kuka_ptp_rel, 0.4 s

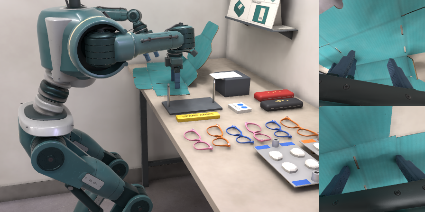R joints 89 -10 -99 62 -87 82 -90, 462 122 15, 1 0 -100, -30 -95 0, 99. L joints 113 81 -114 115 101 -63 -23, 435 317 93, 28 -33 -90, 81 59 4, 70. Torso joints 256. Base. Camera -207 -1229 484, 37 85 -36, 91 -40 -1

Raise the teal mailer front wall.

R: PTP_REL {A1 0.10, A2 -0.13, A3 0.17, A4 0.20, A5 0.21, A6 0.25, A7 -0.70}
R: GRIP(100.0)
L: PTP_REL {A1 6.37, A2 -3.83, A3 -7.22, A4 9.75, A5 -4.74, A6 -8.88, A7 -14.69}
SET_torso({t1 -3.6})
